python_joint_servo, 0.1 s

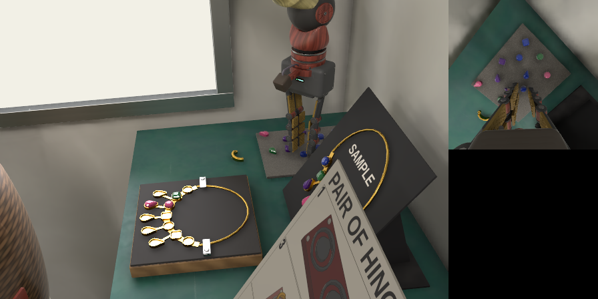R joints -43 49 19 66 0 46 -24, 557 493 41, -1 -1 -100, 92 -40 0, 22. Torso joints 258. Camera 660 -314 567, -27 79 -55, 96 29 -6
arm.servo_j([-0.751, 0.850, 0.338, 1.153, 0.002, 0.803, -0.414])
arm.gripper.move(0.022)
torso.move(0.258)

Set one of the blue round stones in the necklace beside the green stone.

arm.servo_j([-0.751, 0.864, 0.344, 1.146, 0.002, 0.785, -0.414])
